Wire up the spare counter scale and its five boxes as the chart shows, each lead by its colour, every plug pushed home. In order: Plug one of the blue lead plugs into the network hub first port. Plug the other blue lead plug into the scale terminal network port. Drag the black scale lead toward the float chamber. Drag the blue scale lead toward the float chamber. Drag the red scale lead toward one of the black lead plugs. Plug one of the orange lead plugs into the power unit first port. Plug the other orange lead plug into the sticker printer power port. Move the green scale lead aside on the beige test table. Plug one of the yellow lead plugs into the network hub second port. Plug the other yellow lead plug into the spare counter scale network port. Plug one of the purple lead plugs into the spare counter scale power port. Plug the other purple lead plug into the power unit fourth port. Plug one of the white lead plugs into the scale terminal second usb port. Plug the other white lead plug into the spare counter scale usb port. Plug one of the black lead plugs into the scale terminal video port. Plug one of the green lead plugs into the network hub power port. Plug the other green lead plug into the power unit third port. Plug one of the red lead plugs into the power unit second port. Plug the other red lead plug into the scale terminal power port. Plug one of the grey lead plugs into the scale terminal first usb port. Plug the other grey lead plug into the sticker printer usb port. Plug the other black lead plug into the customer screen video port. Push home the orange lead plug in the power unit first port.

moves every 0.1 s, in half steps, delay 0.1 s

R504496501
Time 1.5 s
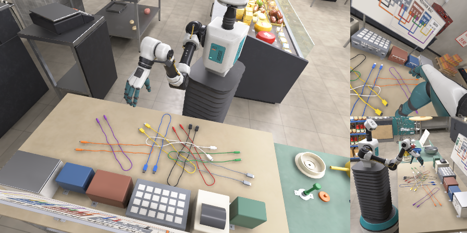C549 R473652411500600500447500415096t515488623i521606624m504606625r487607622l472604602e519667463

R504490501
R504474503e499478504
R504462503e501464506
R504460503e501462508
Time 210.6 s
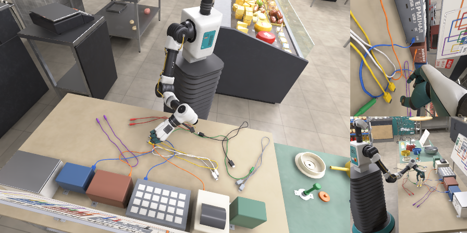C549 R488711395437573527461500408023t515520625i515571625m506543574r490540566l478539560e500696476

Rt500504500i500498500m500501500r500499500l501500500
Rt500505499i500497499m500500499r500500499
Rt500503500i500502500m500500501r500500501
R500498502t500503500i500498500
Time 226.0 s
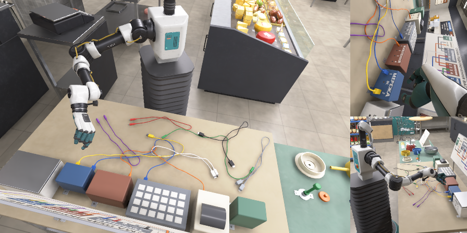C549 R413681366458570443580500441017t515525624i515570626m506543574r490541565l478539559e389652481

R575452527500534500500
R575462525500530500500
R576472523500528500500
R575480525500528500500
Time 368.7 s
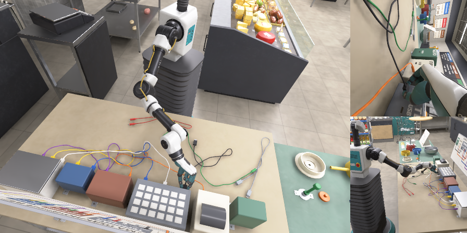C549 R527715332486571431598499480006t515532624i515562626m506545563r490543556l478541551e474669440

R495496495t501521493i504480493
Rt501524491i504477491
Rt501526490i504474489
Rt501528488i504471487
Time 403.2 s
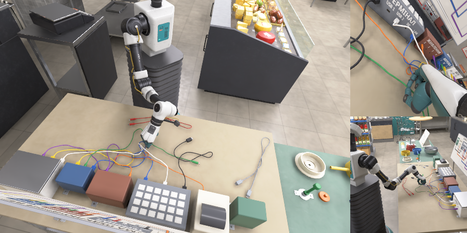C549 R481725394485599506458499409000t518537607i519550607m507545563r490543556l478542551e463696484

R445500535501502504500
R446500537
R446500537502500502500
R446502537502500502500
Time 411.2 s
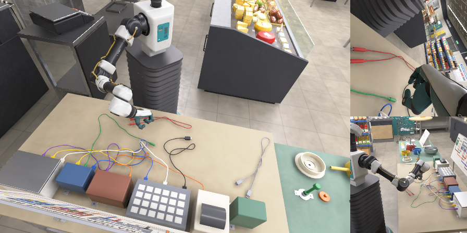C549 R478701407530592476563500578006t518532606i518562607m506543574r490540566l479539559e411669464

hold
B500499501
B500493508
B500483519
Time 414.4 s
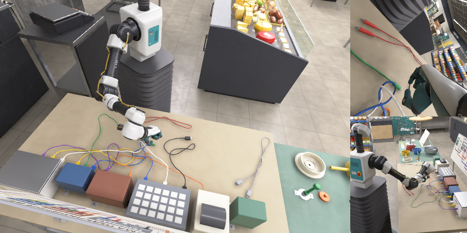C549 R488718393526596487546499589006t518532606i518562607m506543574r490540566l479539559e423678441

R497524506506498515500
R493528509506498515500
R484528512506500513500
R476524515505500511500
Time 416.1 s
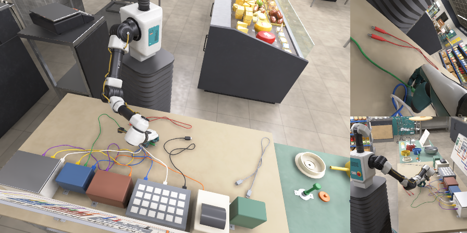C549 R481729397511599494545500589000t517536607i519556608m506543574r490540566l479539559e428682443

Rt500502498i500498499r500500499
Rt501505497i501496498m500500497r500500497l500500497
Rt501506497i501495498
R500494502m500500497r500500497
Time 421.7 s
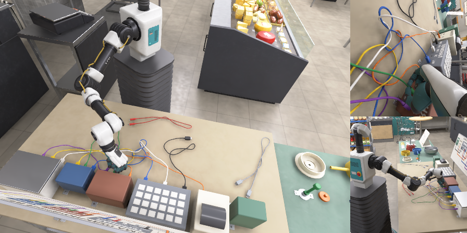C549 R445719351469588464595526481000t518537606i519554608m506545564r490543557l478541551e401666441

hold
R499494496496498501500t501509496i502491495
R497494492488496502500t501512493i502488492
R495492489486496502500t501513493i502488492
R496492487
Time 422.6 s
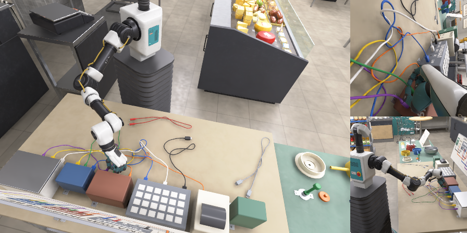C549 R444719349469585458595526481000t519538606i520554608m507545563r490543556l478541551e400665442

hold
R500494498
R505496509
R507496511
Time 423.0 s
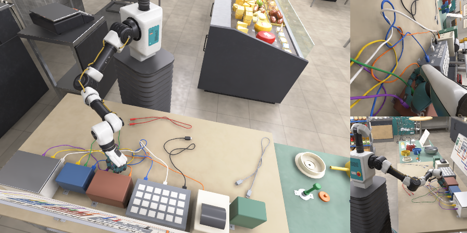C549 R444719349468585457595526481000t518538606i520554608m507545563r490543556l478541551e399665442

Rt501510494i501489493
Rt502512493i502488492
hold
hold
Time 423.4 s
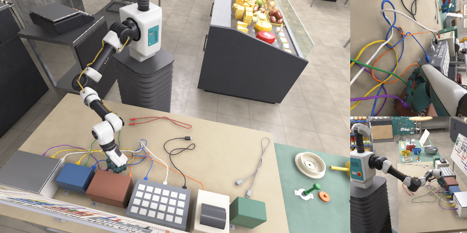C549 R444719350468585457595526481000t517538606i519554608m507545563r490543556l478541551e398665443

Ri503487492
Rt502512493i503488492
R500496502t501508496i501493495m500500502r500499502l500499501
R498494500500502500500t501499499i500502498m500499504r500498506l501498506
R498482502500506498500t500494501i499508499m500499509r500498508l500498505
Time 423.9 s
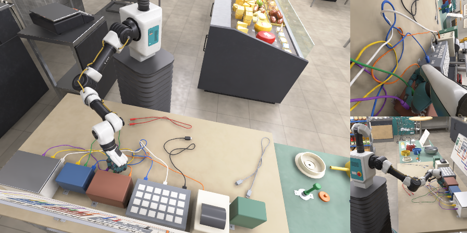C549 R444719350468585458595526481000t517538606i519554608m507545564r490542558l478541552e399665442

R499470506500512498500t500493502i499508500m500499505
R503456510501520496500t500494501i499507500m500500503r500499504l500500502
R506450513501528494500t500498500i500502500m500500502r500500502
R510444516499534494500t500500499l501500502
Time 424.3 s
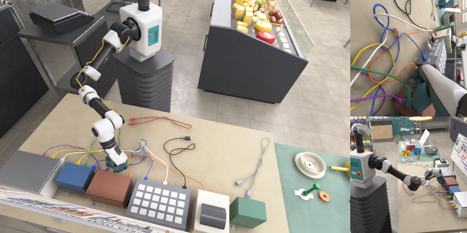C549 R444714350466586461593524473006t517532607i518562608m507544570r490540565l478539557e396662442

R511444520499538494500m500500502
R515450524499540492500m500500502l500500502
R516458529499540492500
R518466531499540494500l500500501
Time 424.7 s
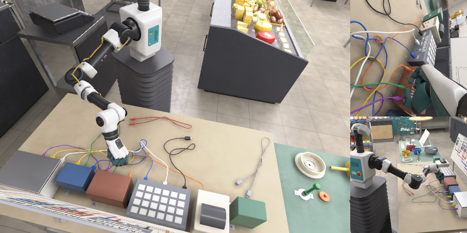C549 R447703355461588471582519447006t517532606i518563608m507543573r490540566l479539559e392655441

R519472535499538494500
R521478539499538494500
R520486543499538494500
R519494549497540493500
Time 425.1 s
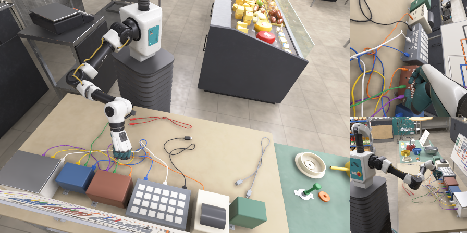C549 R450698361459589480568515428006t517532606i518563608m507543574r490540566l478539560e394659442

R516498555497538493500
R516504561497538495500
R515510567495538495500
R514518575495540495500
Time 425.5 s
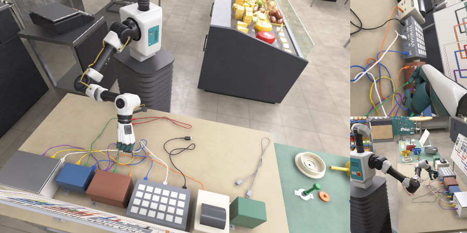C549 R454699374459591490543509410006t517532606i518563608m507543574r490540566l478539560e402675448

R509524580496538497500
R506530588496538497500
R503534595494538497500
R500538601494538497500
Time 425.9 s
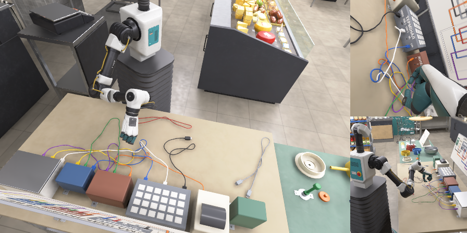C549 R456703388461592497520505402006t517532606i518563608m507543574r490540566l478539560e410687457

R496540600496534499500
R493536590496528499500
R492528570498522500500
R496514540
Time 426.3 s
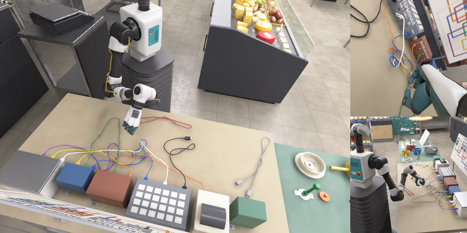C549 R455712410463593502494500400006t517532606i518563608m507543574r490540566l478539560e421702482

R500504514500504502500
hold
hold
R502498502 B499500501
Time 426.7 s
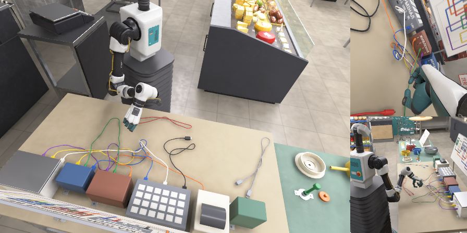C549 R455713413463593503490500400006t517532606i518563608m507543574r490540566l478539560e423703484

B494498507
B484494517
B472489529
B463485538
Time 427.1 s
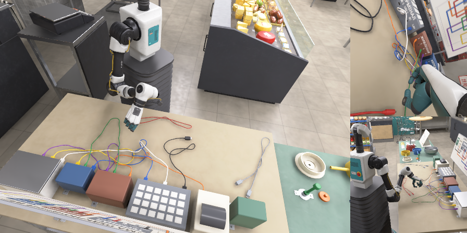C549 R456714414462593502494500400006t517532606i518563608m507543574r490540566l478539560e418703484

B456482546
B451480552
B448479555
B449479553
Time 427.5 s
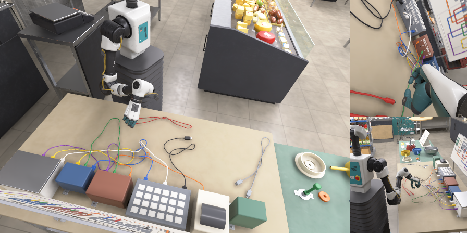C549 R453713421463593497508500400006t517532606i518563608m507543574r490540566l478539560e407703485

B453481549
B459483544
B467486536
B477491525
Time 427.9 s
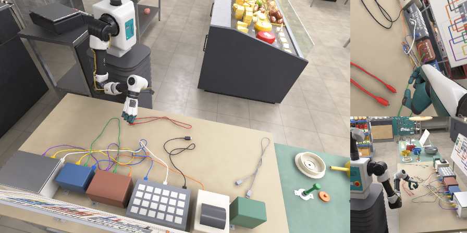C549 R449713427464593492521500402006t517532606i518563608m507543574r490540566l478539560e397703484

B488496513
hold
hold
hold
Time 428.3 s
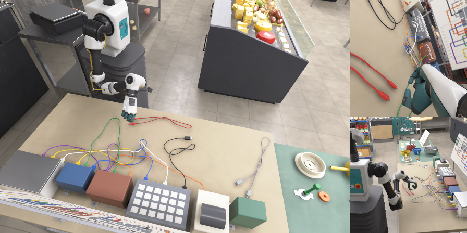C549 R449713428464593491525500403006t517532606i518563608m507543574r490540566l478539560e396703484

hold
hold
hold
hold
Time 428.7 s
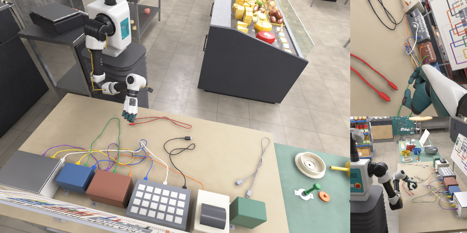C549 R449713428464593491525500403006t517532606i518563608m507543574r490540566l478539560e395703484

hold
R502500502501500494500
R504502503504500486500
R507510505505500480500
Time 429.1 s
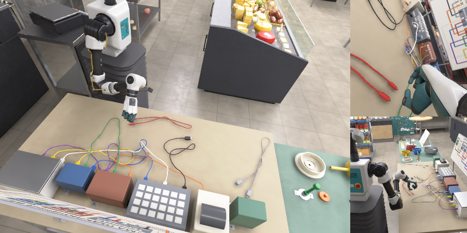C549 R450714428465593491525500403006t517532606i518563608m507543574r490540566l478539560e394703483

R513520506505500477500
R517530508507500477500
R521536507507500479500
R521542507504500482500
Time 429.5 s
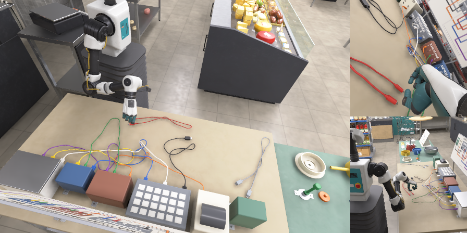C549 R452718429479598495525500403006t517532606i518563608m507543574r490540566l478539560e387701481

R519546507502498488500
R513538506
R505528505500500498500
R502514502
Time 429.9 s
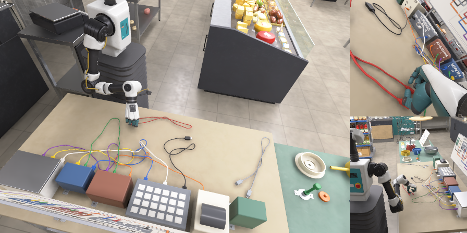C549 R457728430488599497525500403006t517532606i518563608m507543574r490540566l478539560e385702486

hold
Rt502499501
hold
hold
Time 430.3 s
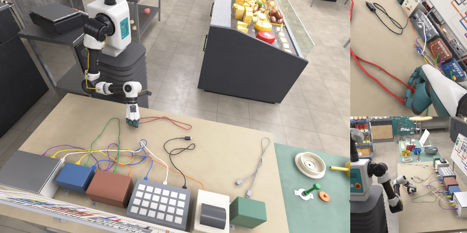C549 R457728430489599498525500403006t516532606i518563608m507543574r490540566l478539560e385702485

Rt502502501i500497500
Rt501504501i500495500
hold
Ri500495500
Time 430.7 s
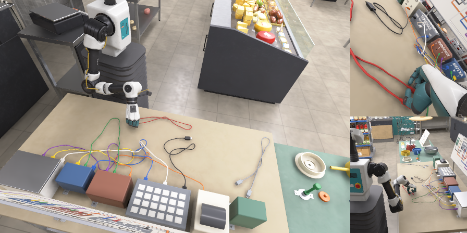C549 R457728430489599498525501403003t516534606i518560608m507543574r490540566l478539560e385702485

Rt501502500i500495500
Ri500495500
Rt501497501i500499500
Rt502500499i501498498r500500499l500500499
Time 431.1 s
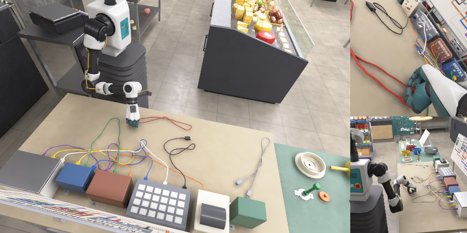C549 R457728430489599498525501403000t516537606i519555609m507543574r490540566l478539560e385702485

Rt502502498i501496497m500500497r500500497l501500497
Rt502505498i501494497
Rm500500497r500500497l501501497
R497498504m500500497r500500497l501500498
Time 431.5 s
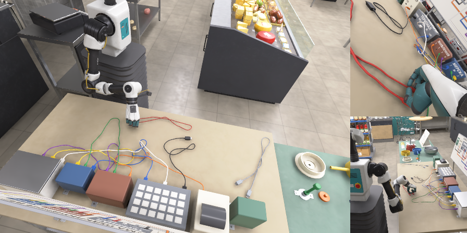C549 R457728430489599498525500403000t516537605i519555608m507543571r490540564l479539557e385702485

R498488502m500500497r500500497l500500498
R500472502m500500497r500500497l500500498
R502458502t502504499i501496498m500500497r500500497l500500498
R502454502t501503499i500498499m500500497r500501498l500501498
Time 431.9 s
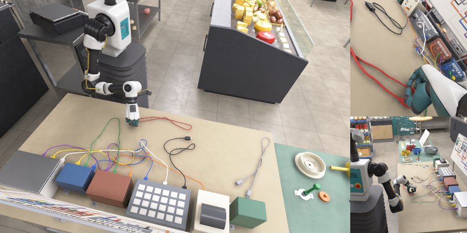C549 R456726430488599497525500403000t517536606i519554608m507544568r490540560l479540554e385702485

R502458502m500501499l500501499
R502470502r499501500l500501501
R500486500m500500501r499501501
hold
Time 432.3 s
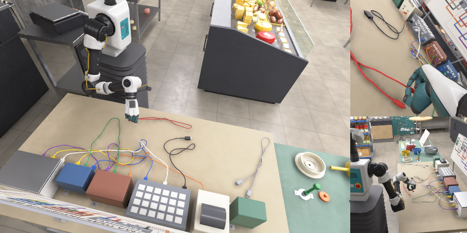C549 R456718430489599497525500403000t517536606i519554608m507544566r490541558l479541553e386701481

R500498502
hold
hold
R502498502
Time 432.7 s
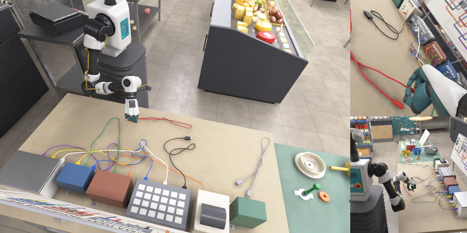C549 R456718430488599497525500403000t517536606i519554608m507544566r490542559l478541554e386701481

R504498503
Rm500500501r500500501l500499501
hold
hold
hold
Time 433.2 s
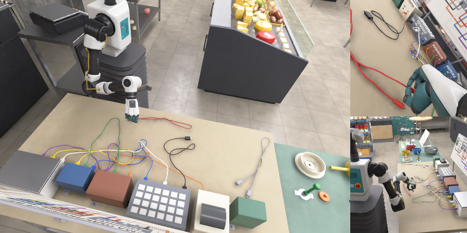C549 R457718430488599497525500403000t517536606i519554608m507544567r490542560l478540555e387701481

R502512502
R502528502
R500540502
R500540502
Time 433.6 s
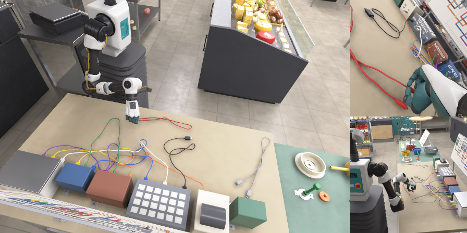C549 R457722430488599497525500403000t517536606i519554608m507544567r490542560l478540555e386701483

R500534502
R502524500
hold
R500508502t500503498l501500499
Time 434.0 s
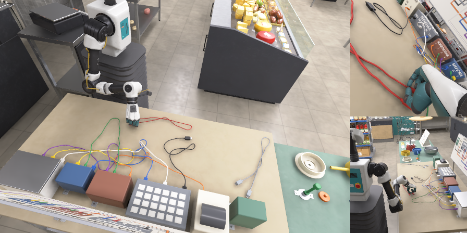C549 R457728430489599497525500403000t516537606i519554608m507544567r490542560l478540555e385702485

Ri501496498m500500499r500500499
Rt501504499r500500498l501501498
Rt501504499i501495497m500501498r500501497
Rm500501498l500501498
